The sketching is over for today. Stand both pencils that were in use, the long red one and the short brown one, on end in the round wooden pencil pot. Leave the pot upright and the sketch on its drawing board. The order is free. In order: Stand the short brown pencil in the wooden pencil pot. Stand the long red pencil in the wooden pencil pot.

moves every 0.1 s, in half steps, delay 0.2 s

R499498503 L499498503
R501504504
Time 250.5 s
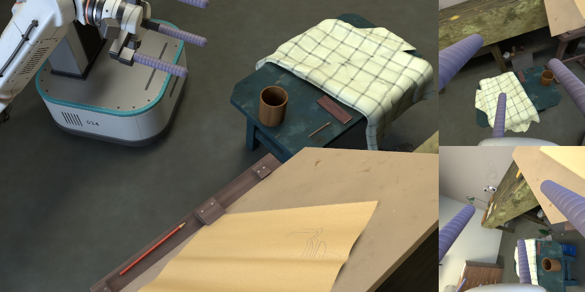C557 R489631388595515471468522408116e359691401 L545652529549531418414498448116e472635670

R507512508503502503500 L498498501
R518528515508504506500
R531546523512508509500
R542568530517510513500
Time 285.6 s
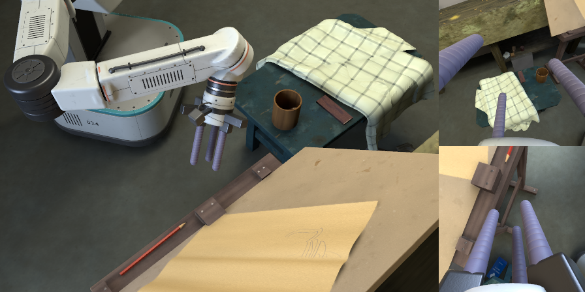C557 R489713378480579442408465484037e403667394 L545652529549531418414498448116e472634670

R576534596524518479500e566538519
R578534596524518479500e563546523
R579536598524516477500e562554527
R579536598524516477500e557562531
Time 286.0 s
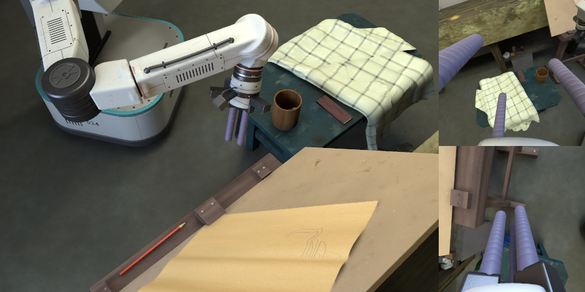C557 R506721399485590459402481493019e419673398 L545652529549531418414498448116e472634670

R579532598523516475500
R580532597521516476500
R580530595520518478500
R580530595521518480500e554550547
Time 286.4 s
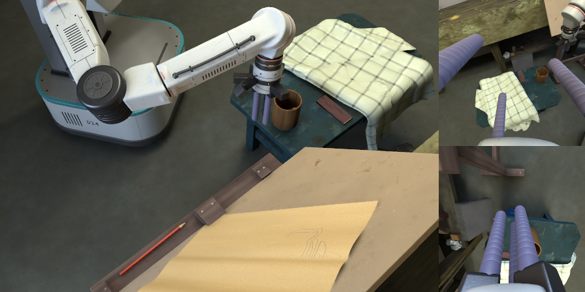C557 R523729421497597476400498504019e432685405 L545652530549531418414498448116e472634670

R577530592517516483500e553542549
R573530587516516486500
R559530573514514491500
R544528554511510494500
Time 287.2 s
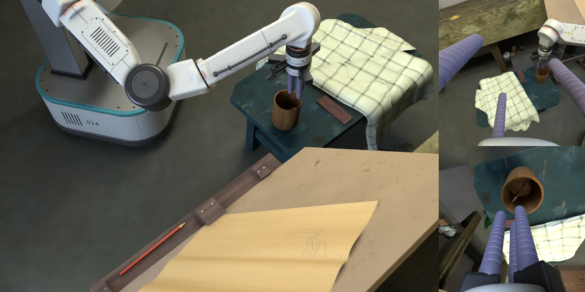C557 R548742453510599497404510526019e452702424 L545652530549531418414498448116e472634670

R498498501500500500500
hold
R498500501500500500497
R494506500501502504500
R488516502503504509500
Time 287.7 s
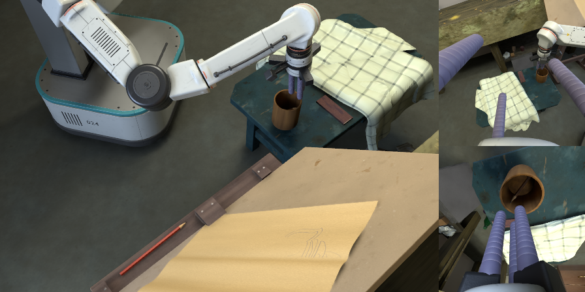C557 R549743453510599497404510526019e452703425 L545652530549531418414498448116e472634671

R483528506508506523500
R479538507511510532500
R485546505508508523500
R492552503503502508500
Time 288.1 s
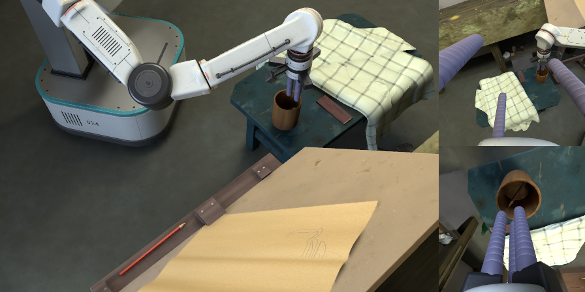C557 R546748454497600501404497529016e455701428 L545652530549531418414498448116e472634670

R496550499
R498538501
R500528500
R500520500
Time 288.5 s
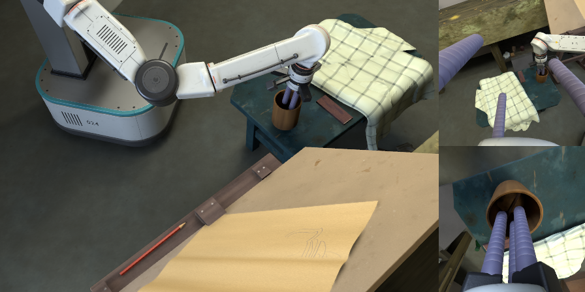C557 R545758454490599504406490531016e456705430 L545652530549531418414498448116e472634670

R500514500
R498506501
R498502501
R499498498500500500484
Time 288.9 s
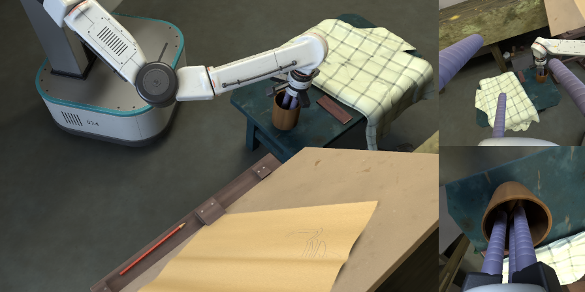C557 R545764455490599504406490531016e455707431 L545652530549531418414498448116e472634670

hold
hold
hold
hold
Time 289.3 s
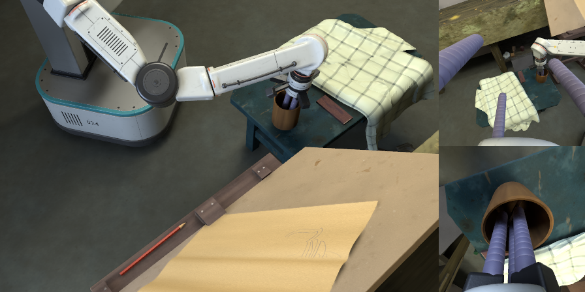C557 R545764454490599504406490531010e455707431 L545652530549531418414498448116e472634670

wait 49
R497500499
hold
hold
hold
hold
hold
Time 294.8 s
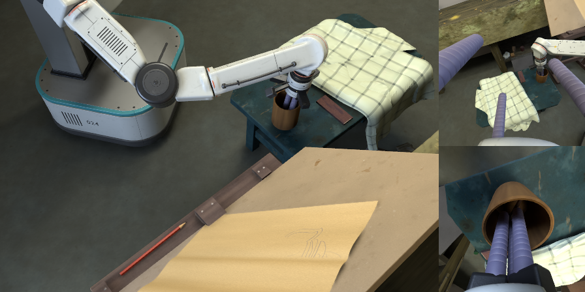C557 R545764454490599504406490531010e455708431 L545652530549531418414498448116e472634670

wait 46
R500494500
R500490500499500498500
R500482500497500491500e490510495
R499480498494500483500
R501484497491500475500
R503486497490500472500e460512470
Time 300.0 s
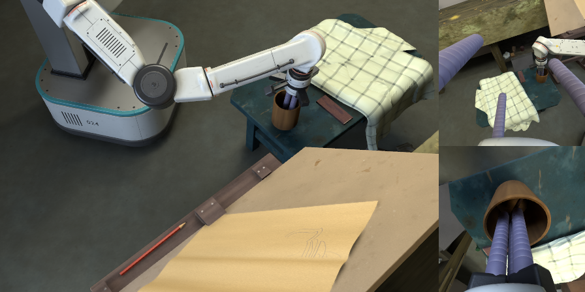C557 R545762454495600502405495532010e454708430 L545652530549531418414498448116e472634670

R504490499489500470500e458506466
R504490499489500468500e457508468
R504494499489500468500e457510473
R503492497489500468500e457508475
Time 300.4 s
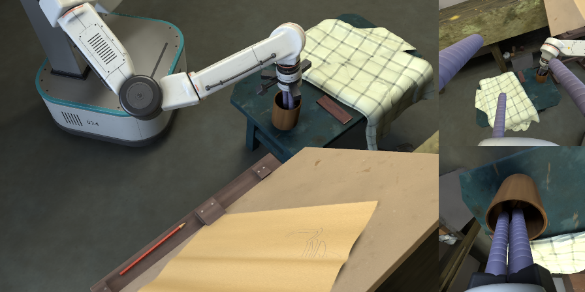C557 R546759454520598493407521531010e443712422 L545652530549531418414498448116e472635671

R503496497491500467500e457514479
R503498497491500469500
R503498497490500472500e463514485
R504500499491500475500e471504485
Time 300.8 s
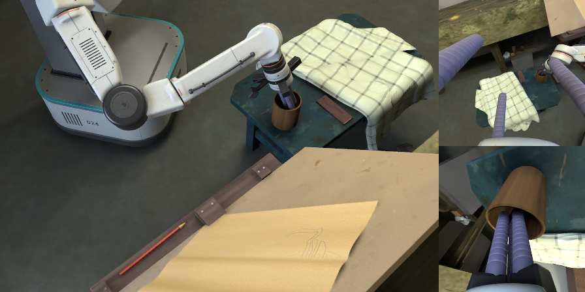C557 R547758453542589486415545529010e433714417 L545652530549531418414498448116e472634670

R502504499495500485500
R500506500498500494500
R500504500
R500500500500500500510
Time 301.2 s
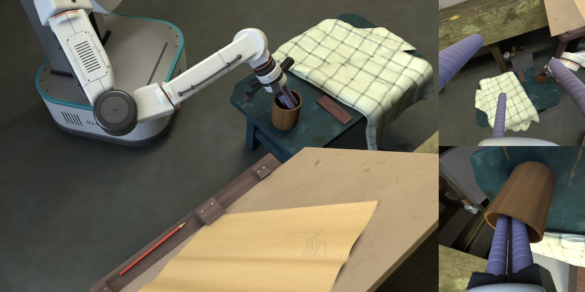C557 R547759453553583482421556527010e429715415 L545652530549531418414498448116e472634670

R499498498500500500506
R499498498
hold
hold
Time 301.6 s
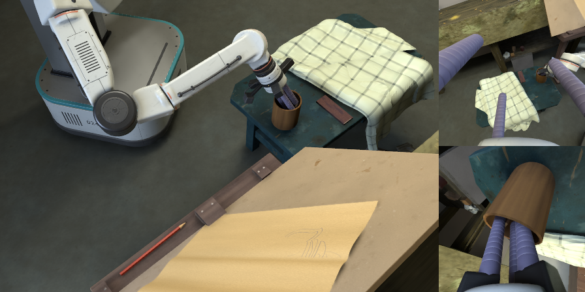C557 R548760453553583482421556527020e429715415 L545652530549531418414498448116e472634670

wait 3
R496488501
R491476503
R485460505
R481448507
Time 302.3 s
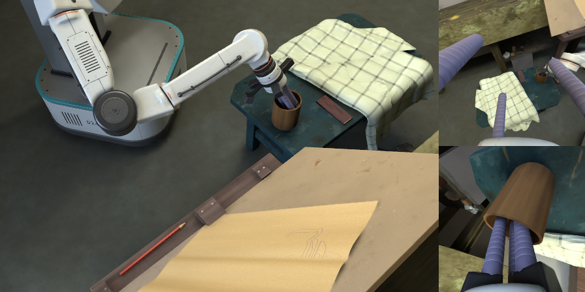C557 R547759453553583482421556527016e429715415 L545652530549531418414498448116e472634670

R480444505
R476446498499498503500
R467454480492496507500
R457460456488494513500
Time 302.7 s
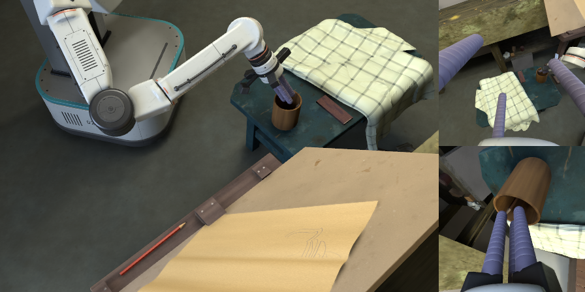C557 R543748454553583482421556526016e428709411 L545652530549531418414498448116e472634670

R444464431484490520500
R436462412479488526500
R430462402478488527500
R426464399478486529500e453446470
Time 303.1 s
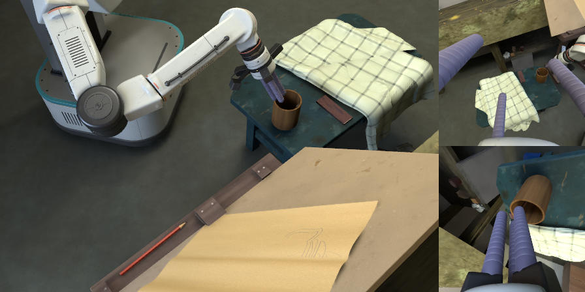C557 R533739442545586476414549516016e422697403 L545652530549531418414498448116e472635670

R426466399478486529500e451452475
R426464399478486529527e452450479
R425462399476486529500e451452481
R425460399477488531500
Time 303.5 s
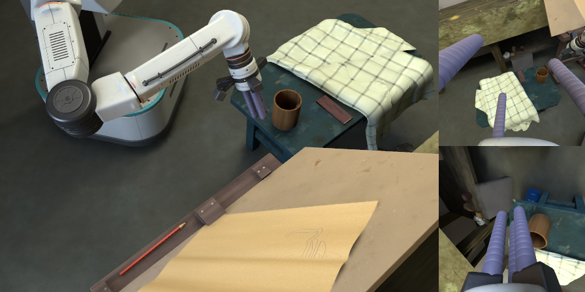C557 R519732423532589467406534501016e413688398 L545652530549531418414498448116e472634670

R426458399479488531500
R426456399479488531500
R425458401478488533500
R425458401476488536500
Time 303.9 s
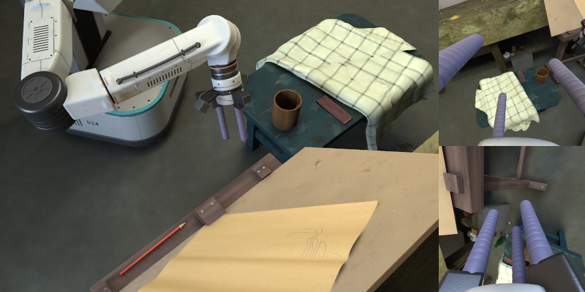C557 R504724401517588455402512487043e402678394 L545652530549531418414498448116e472634670

R425458399476488536500
R426458399478490535500
R426462399479490537500
R428466398478488540500
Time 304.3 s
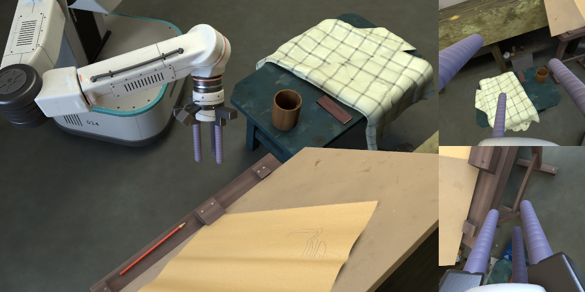C557 R485714376498580440405481477043e390671393 L545652529549531418414498448116e472634670

R430470397478488541500
R434476402482490538500
R448486417484490533500
R460494434486492526500
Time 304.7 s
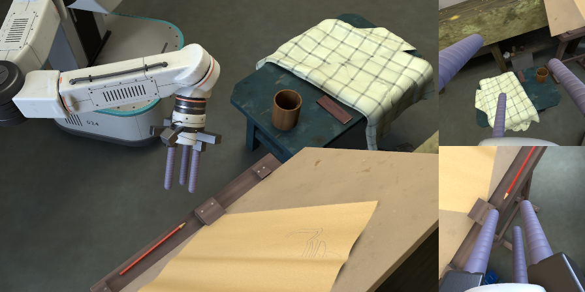C557 R470708353483567428417451474043e383669393 L545652529549531418414498448116e472634670

R477502457491496516500
R490508478494498508500
R497506492
hold
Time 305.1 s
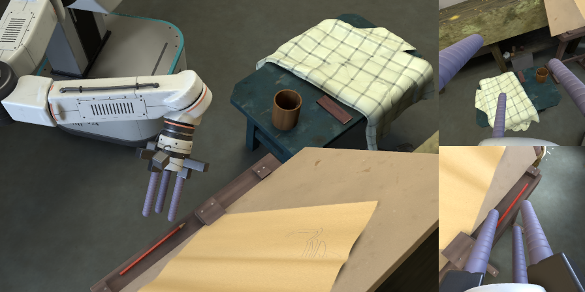C557 R463707341476558423427436475043e380670394 L545652529549531418414498448116e472634670

R498496501
hold
R500498500
R504502499
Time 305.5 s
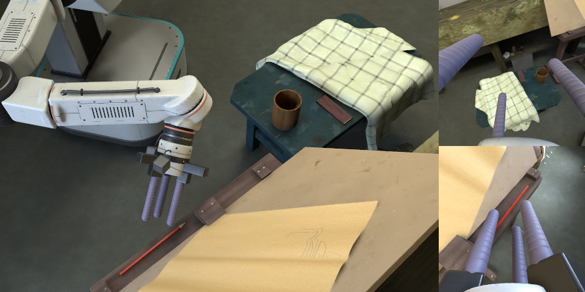C557 R463708339475557422428435475043e380670394 L545652529549531418414498448116e472634670

R509510495
R510526492
R508540493
R503538497
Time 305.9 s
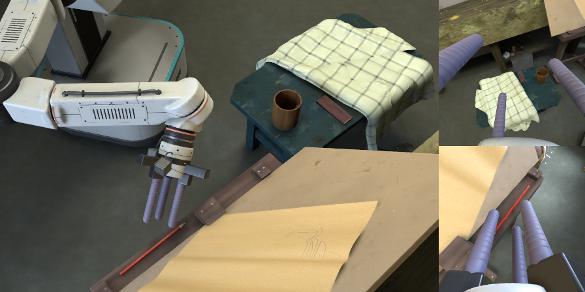C557 R464710339475557422428435475043e381670394 L545652529549531418414498448116e472634670

R500530500
R500520500
R499514503
R499510503
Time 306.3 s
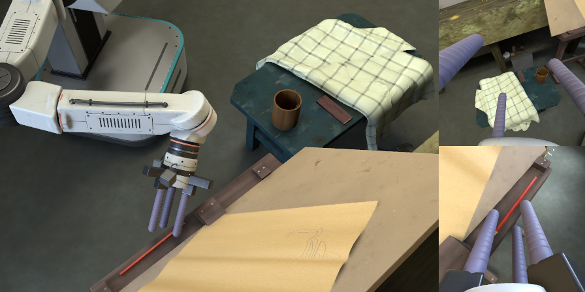C557 R465719337475557422428435475043e383671393 L545652529549531418414498448116e472634670

R499508503
hold
R498502501
R499500503
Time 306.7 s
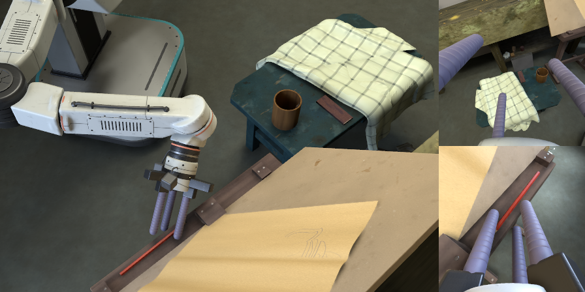C557 R465721337475557422428435475043e384672393 L545652529549531418414498448116e472634670

R499498503500500500496
R499494504
R500494506500500500489
R500496506
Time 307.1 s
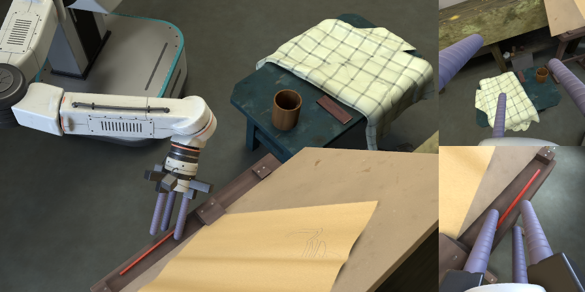C557 R465722338475557422428435475041e384672393 L545652529549531418414498448116e472634670

R500498506500500500492
R501496508
R500496506500500500493
R500496506
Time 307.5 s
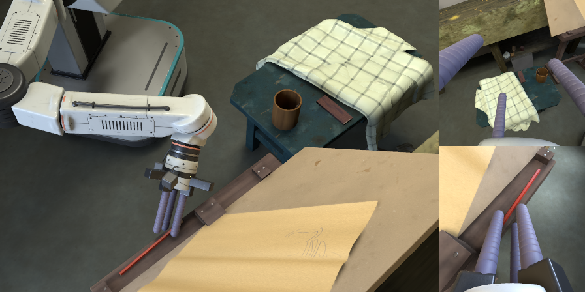C557 R465722339475557422428435475024e384672393 L545652529549531418414498448116e472634670

hold
hold
R499498503500500500484
hold
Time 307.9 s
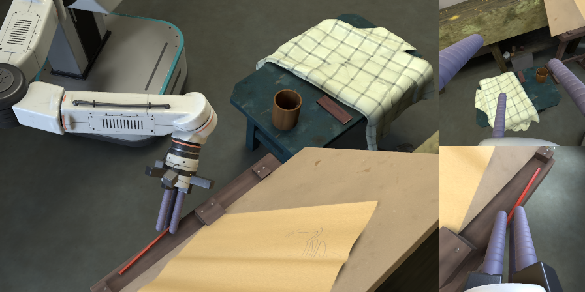C557 R465722340475557422428435475016e384672393 L545652529549531418414498448116e472634670

hold
hold
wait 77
R499486503
R498474505
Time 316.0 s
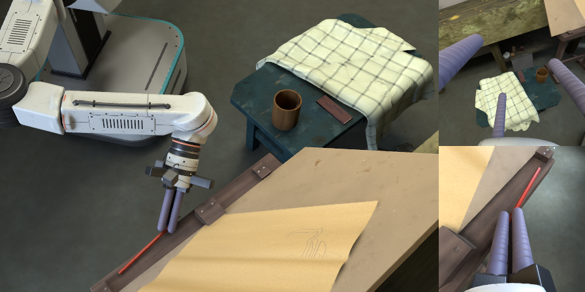C557 R465722340475557422428435475009e384672393 L545652529549531418414498448116e472634670

R498460513499500498500
R503452522497502492500
R518456547496506482500
R534464568495508472500
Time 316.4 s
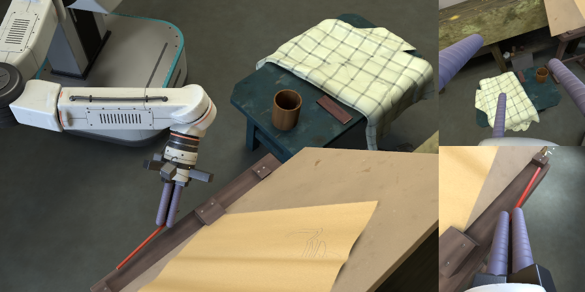C557 R465715342477558422427437475009e382671393 L545652529549531418414498448116e472634670

R552472590497510461500
R563478601499512454500
R569486607504512450500
R570492609507512447500
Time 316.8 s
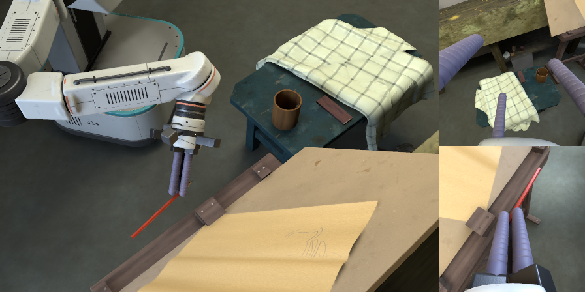C557 R474709358486560421412455482009e385670393 L545652529549531418414498448116e472634670

R572496608513512445500
R572500608517510445500e545514501 Le502500499
R572502608519510447500
R572504608522512448500
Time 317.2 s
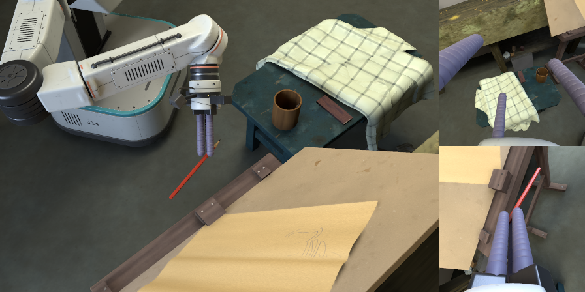C557 R490708382504567426401495489009e394669393 L545652529549531418414498448116e472634670

R572502610523514450500
R571502611523514452500
R569500612526514453500e562534514
R567500612526516453500e569542521
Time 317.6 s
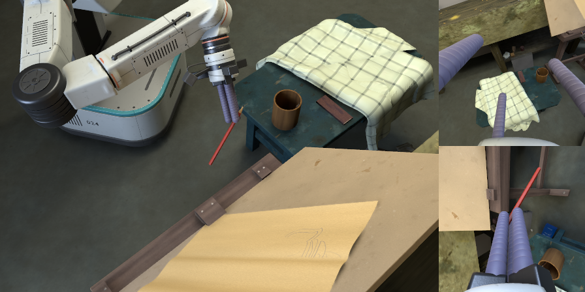C557 R505709406525573436406533501009e405673394 L545652529549531418414498448116e472634670

R566500610525518455500
R566498610525516455500
R565498607525516455500
R561502602525516457500
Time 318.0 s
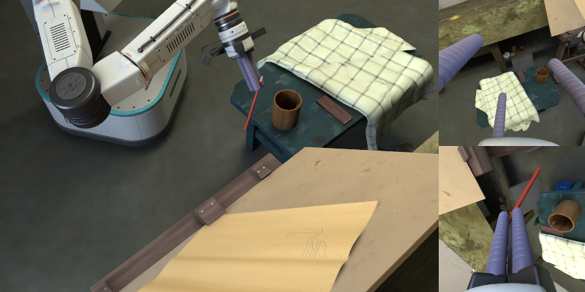C557 R520709431542573446423561522009e420680399 L545652530549531418414498448116e472634670

R551506584521512463500
R538510565517508471500
R523514541510504482500e521540522
R512516521506502492500
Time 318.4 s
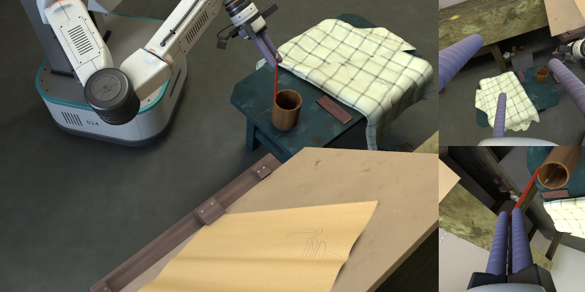C557 R532710451557567453447574541009e434689407 L545652530549531418414498448116e472634670

hold
R500500500501500497500
R498498501
hold
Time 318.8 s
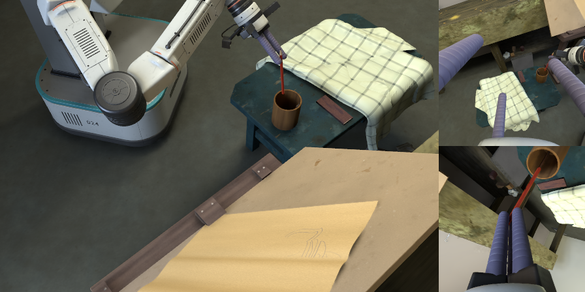C557 R535713455561565455452575545009e437695410 L545652530549531418414498448116e472635670

hold
hold
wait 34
R497508499
R497522499
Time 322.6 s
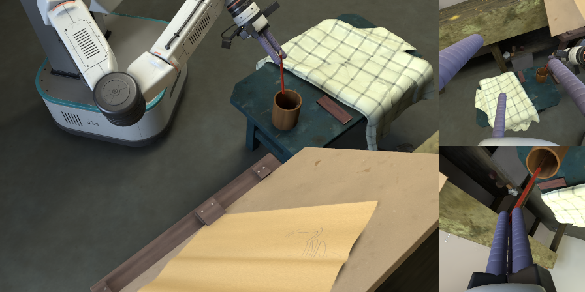C557 R535713456561565455452576545009e437695410 L545652530549531418414498448116e472635670

R497542499
R497558499
R498568501
R498570501
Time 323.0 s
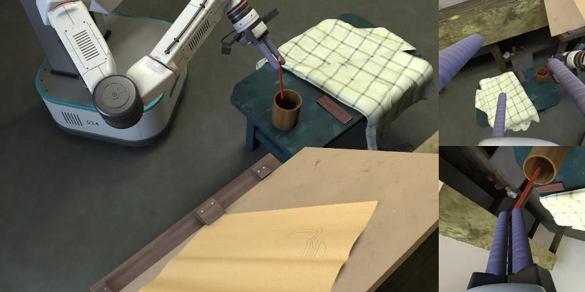C557 R534722455561565455452575545009e434700410 L545652530549531418414498448116e472635670

R498562501
R498552501
R500540500
R500530500
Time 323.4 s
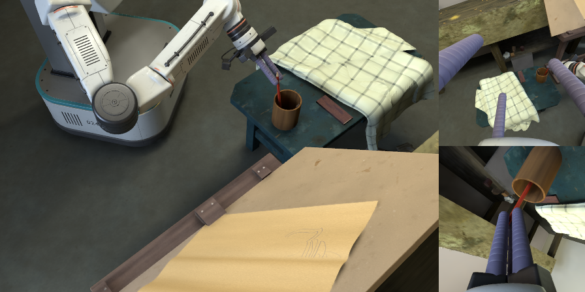C557 R534734455561565455452576545009e432705411 L545652530549531418414498448116e472635670

R498520501
R498514501
R498510501
R498506501
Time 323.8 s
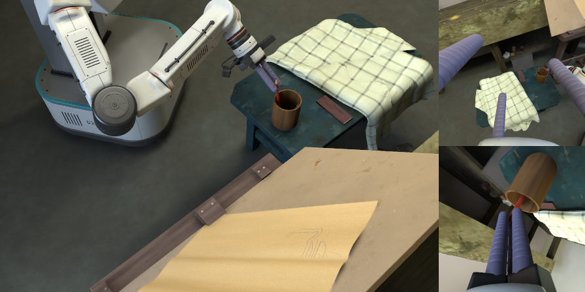C557 R534741455561565455452576545009e430708411 L545652530549531418414498448116e472635670

hold
R499500498
hold
hold
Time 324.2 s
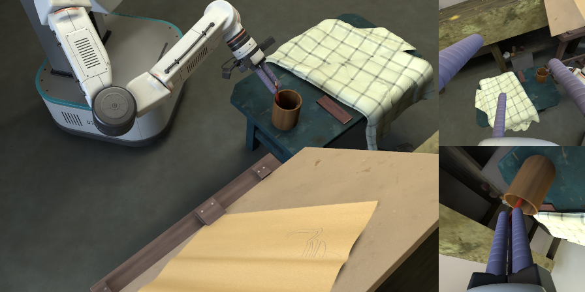C557 R534742455561565455452576545009e430709412 L545652530549531418414498448116e472635670

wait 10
R498498501500500500526
hold
hold
hold
hold
